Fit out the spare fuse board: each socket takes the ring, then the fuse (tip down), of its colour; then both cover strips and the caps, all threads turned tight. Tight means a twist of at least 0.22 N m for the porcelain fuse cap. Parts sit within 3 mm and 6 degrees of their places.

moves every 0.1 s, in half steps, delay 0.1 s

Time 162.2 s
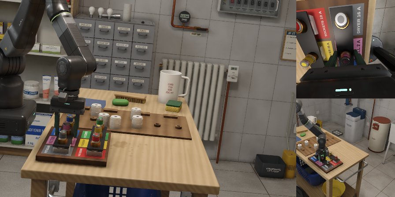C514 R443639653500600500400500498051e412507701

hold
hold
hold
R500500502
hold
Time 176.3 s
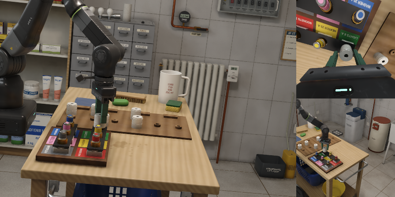C514 R470629676500600500451500587050e418505717

R498498502500396500500
R498498502500396500500
R498498502500396500500
R498498502500396498500
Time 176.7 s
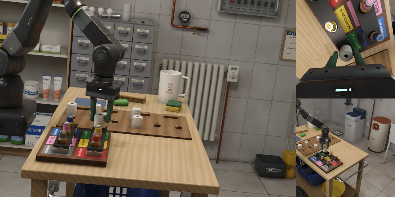C514 R469629676500600500404500528050e418505717

R498498502500396498500
R498498502498396500500
R498498502498396500500
R498498502500396500500
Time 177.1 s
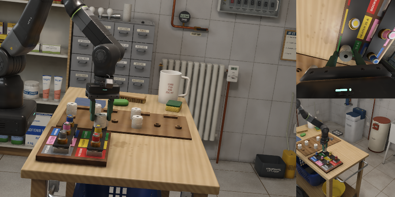C514 R469629676500600500411500454050e418505717

R498498502500396500500
R498498502500396500500
R498498502500396500500
R498498502500398500500
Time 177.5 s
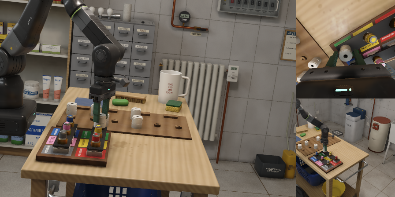C514 R469629676500600500468500405050e418505717

R498498502498398500500
R498498502498396500500
R498498502500396500500
R498498502500396500500
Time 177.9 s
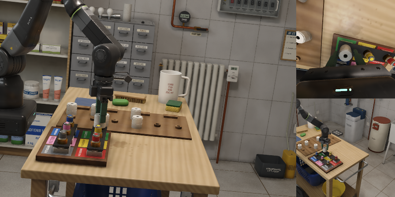C514 R469629676500600500543500410050e418505717

R498498502500396500500
R498498502500398500500
R498498502500410500500
R498498502500426500482
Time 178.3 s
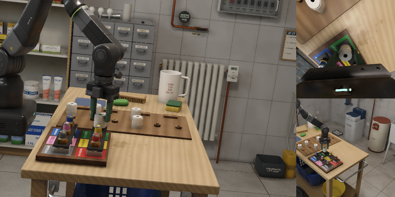C514 R469629676500600500593500463050e418505717

R498498502500458500500
hold
hold
hold
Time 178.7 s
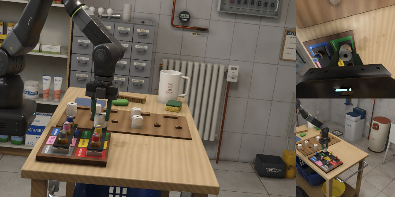C514 R469629676500600500599500488040e418505717

hold
R498498500498532498500
R498498500498564498500
R498498500500584500500
R498498500500596500500
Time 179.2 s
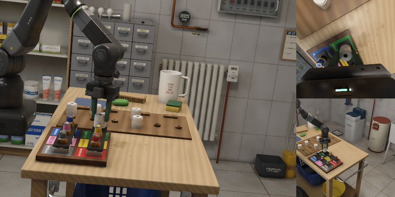C514 R469629676500600500591500459040e418505717

R498498500498602500500
R498498500500602500500
R498498500500602500500
R498498500498604500500
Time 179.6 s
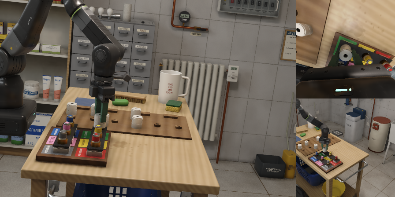C514 R469629676500600500539500408040e418505717

R498498502500604500500
R498498502500604500500
R498498502500602500500
R498498500500602500500
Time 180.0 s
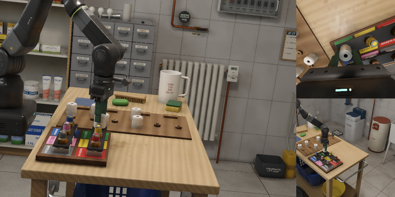C514 R469629676500600500464500407040e418505717

R498498500500604500500
R498498500500604500500
R498498502500604500500
R498498502500604500500
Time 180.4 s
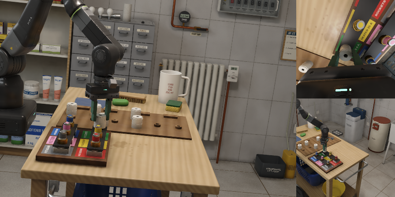C514 R469629676500600500410500457040e418505717

R498498502500604500500
R498498502500602500500
R498498502500602500500
R498498502500604500500
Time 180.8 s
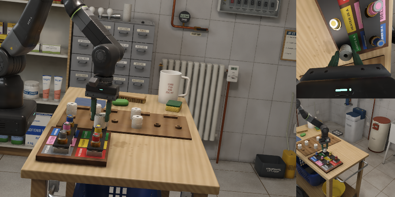C514 R469629676500600500405500531040e418505717

R498498502500604500500
R498498502500604500500
R498498502500604500500
R498498502500600500500
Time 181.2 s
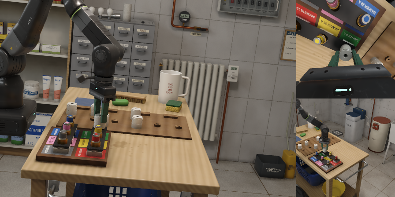C514 R469630676500600500453500588040e418505717

R498498500500590500500
R498498500500576500510
R498498500500546498500
R498498502500514498500
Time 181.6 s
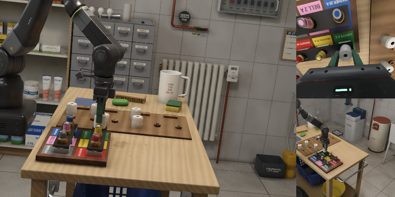C514 R469630676500600500512500599041e418505717

R498498502500476500500
R500498502500442500500
R500498502500416500500
R498500502500404500500
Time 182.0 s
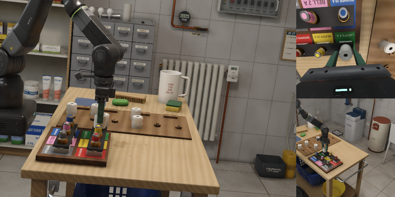C514 R469629676500600500487500599050e418505717

R498500502500398500500
R498498502500396500500
R498498502500396500500
R498498502500396500500
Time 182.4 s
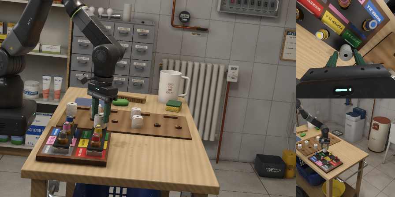C514 R469630676500600500422500563050e418505717

R498498502500396500500
R498498502500396500500
R498498502500396500500
R498498500500396500500
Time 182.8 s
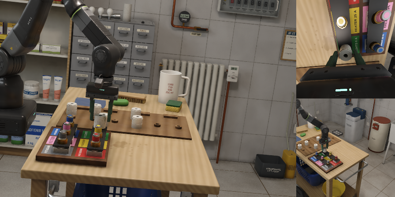C514 R469630676500600500400500492050e418505717

R498498500500396500500
R498500502500396500500
R498500502500396500500
R498498502500396500500
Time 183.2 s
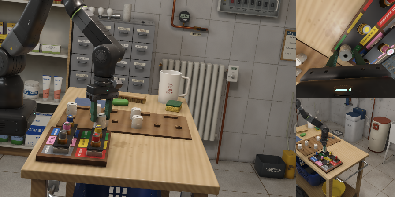C514 R469630676500600500434500425050e418505717

R498498502500396498500
R498498502500396498500
R498498502498396500500
R498498502498396500500
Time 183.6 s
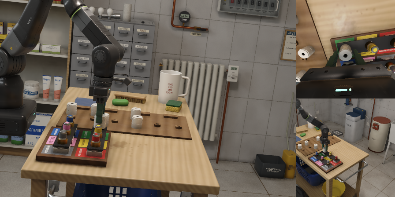C514 R469630676500600500505500400050e418505717

R498498502500396500500
R498498500500396500500
R500498500500396500500
R498498502500400500500
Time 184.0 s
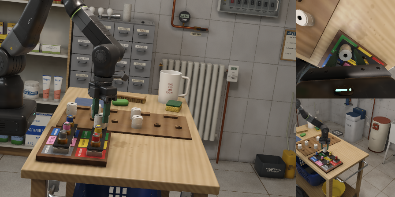C514 R469629676500600500573500432050e418505717

R498500502500410500500
R498500502500426500482
R498498502500458498500
hold
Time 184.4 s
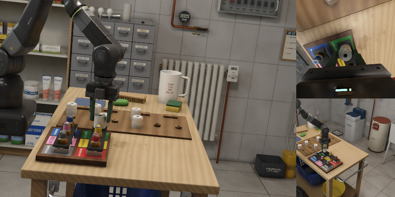C514 R469630676500600500599500485050e418505717

R498498502
R498498502498502500500
hold
hold
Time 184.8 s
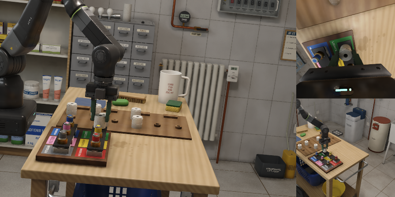C514 R469630676500600500599500487040e418505717

hold
hold
R498498502500530500500
R498498502500562500500
R498498502500584500500
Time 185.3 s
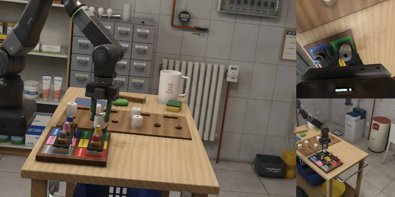C514 R469630676500600500596500472040e418505717

R498498502500596500500
R498498502500602500500
R498498502500602500500
R500498502500602500500
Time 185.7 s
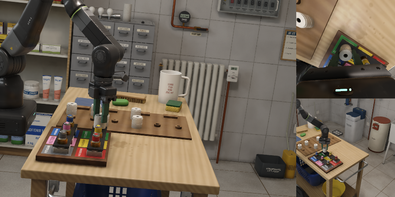C514 R469630676500600500555500417040e418505717

R500498502500604500500
R500498502500604500500
R500498500500604500500
R500498500500602500500
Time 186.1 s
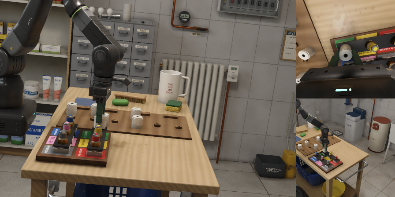C514 R469630676500600500482500402040e418505717

R498498500500602500500
R498498500500604500500
R498498500500604500500
R498498500500602500500
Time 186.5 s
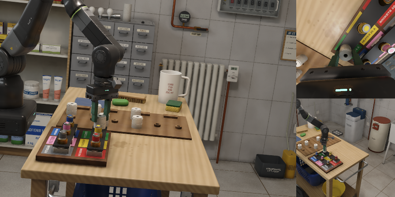C514 R469630676500600500419500441040e418505717

R498498500500602500500
R498498500500604500500
R498498500500604500500
R498498500500604500500
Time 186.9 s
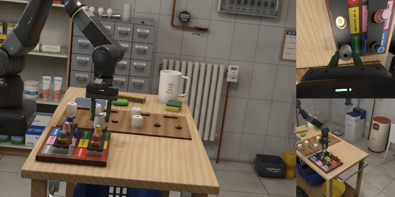C514 R469630676500600500401500512040e419505717

R498498500500604500500
R498498500500602500500
R498498500500602500500
R498498500500604500500
